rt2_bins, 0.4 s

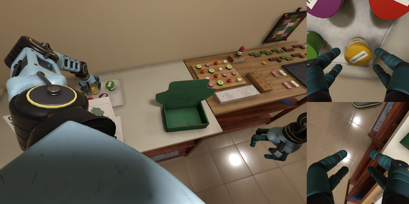R 497 -181 208, -1 0 -100, 15 99 0, 39, tips 18 -27 131, 19 28 132, -19 28 131, -19 -27 131. L 269 732 67, 11 25 -96, -91 41 0, 63, tips 19 39 131, 19 -40 131, -19 -40 131, -19 40 131. Base. Head 41 56. Camera 106 49 739, 42 37 -83, 66 -75 0

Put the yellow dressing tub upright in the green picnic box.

0 128 128 128 128 128 128 165 128 128 128 128 128 128 128 128 128 128 128 128 128 128 114 128 128 128 146 128 123 128 128 133 128 128 133 128 128 123 128 128 128 128 128 128
